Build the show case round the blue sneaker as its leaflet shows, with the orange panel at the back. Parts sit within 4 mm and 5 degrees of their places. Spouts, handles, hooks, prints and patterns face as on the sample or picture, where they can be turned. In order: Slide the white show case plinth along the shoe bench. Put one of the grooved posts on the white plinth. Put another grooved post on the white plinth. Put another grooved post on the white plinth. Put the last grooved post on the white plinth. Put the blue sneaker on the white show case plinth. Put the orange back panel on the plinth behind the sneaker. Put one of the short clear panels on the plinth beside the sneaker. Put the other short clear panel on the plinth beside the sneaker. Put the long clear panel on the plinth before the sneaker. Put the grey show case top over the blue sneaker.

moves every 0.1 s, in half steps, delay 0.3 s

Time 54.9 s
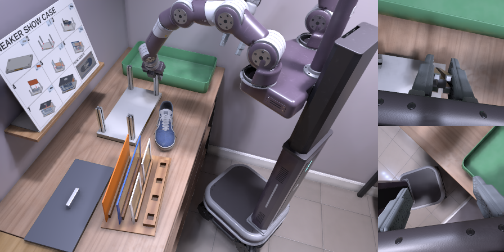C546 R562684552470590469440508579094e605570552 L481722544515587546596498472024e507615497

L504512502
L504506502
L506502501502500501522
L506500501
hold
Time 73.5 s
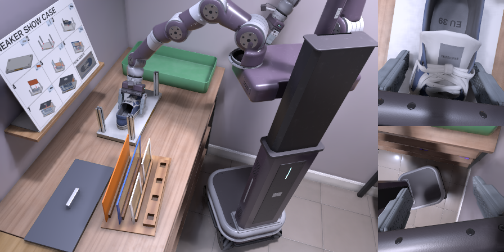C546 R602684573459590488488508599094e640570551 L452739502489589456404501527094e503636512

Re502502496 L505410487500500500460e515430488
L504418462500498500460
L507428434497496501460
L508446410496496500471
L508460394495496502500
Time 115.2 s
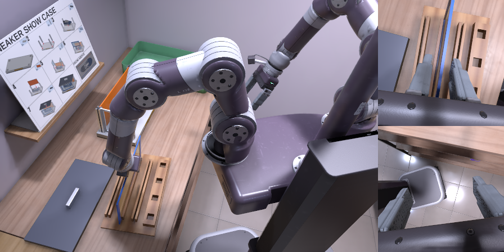C546 R571684464459590487486508599094e610571441 L465720410505586551599502486029e484604380

hold
L503498499500502500471
hold
hold
hold
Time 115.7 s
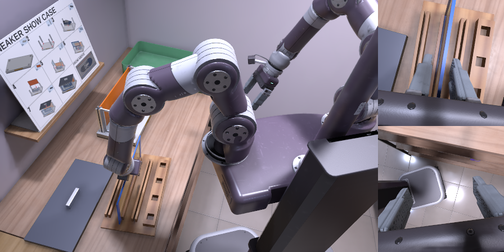C546 R571684464459590487486508599094e610571441 L465723410505586551599503486029e484608380

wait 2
L503482499
L502464501
L505440507
L507424517
L509422543
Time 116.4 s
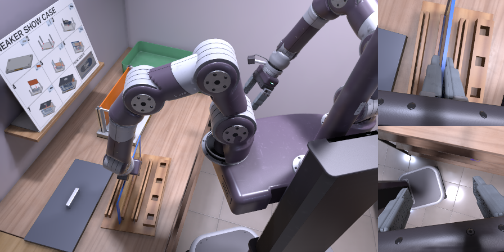C546 R571684464459590487486508599094e610571441 L465722410505586551599503485008e484606380

L509428570501504498500
L508440585
L507448596503504499500
L507452600503506499500
L509454601
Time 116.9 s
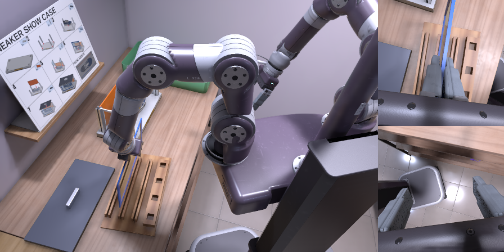C546 R571684464459590487486508599094e610571441 L466705418506586550599503484008e490591386

L507458600503504499500
L509460601501504498500
L509460601501506498500
L509462601
L508462603503504499500
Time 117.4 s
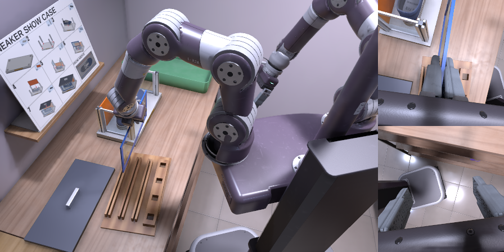C546 R571684465459590487486508599094e610571441 L468693444508586550598502481008e495583400

L509464601503504499500
L506466602500504500500
L506470602500504500500
L504476606503506499500
L500482604
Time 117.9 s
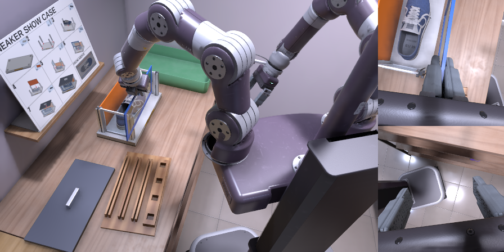C546 R571684465459590487487508599094e610571441 L469684472512586549597500477008e497581414

L501492590503504499500
L500502570
L500514543
L501522516
L501514503500500500500
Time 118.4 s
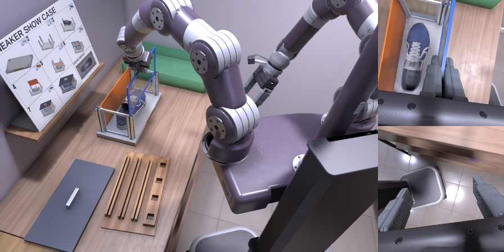C546 R571684465459590487487508599094e610571440 L470679499515586548596499473008e496586428

hold
hold
hold
hold
L504498497
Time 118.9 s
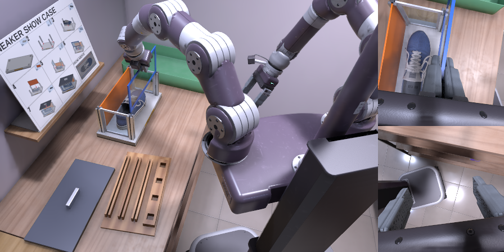C546 R571684465459590487486508599094e610571440 L469683505515586548596499472008e495591433

hold
hold
L502496496
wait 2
L504504497
L503514499501500503500
L501522498
L501526498
L501532498
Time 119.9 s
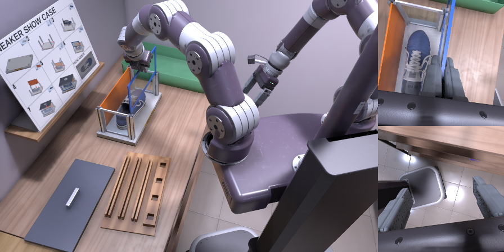C546 R571684465459590487486508599094e610571440 L470684505515586548596499472008e495592433

L504536497
L504538497
L502538496
L502538496
L504540497
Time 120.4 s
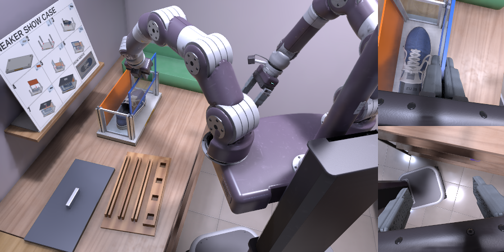C546 R571684465459590487486508599094e610571440 L469693505514586549596500472008e494598434

L504540497
L501538498
L501538498
L501538498
L504538497
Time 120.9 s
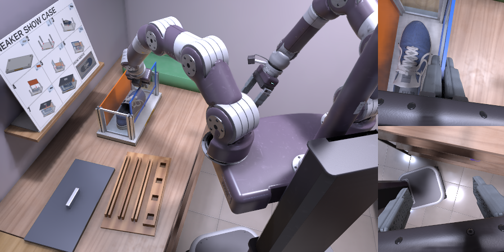C546 R571684465459590487486508599094e610571440 L470705505514586549596500472008e492606436

L504538497
L501530498
L502522496
L502510496
hold
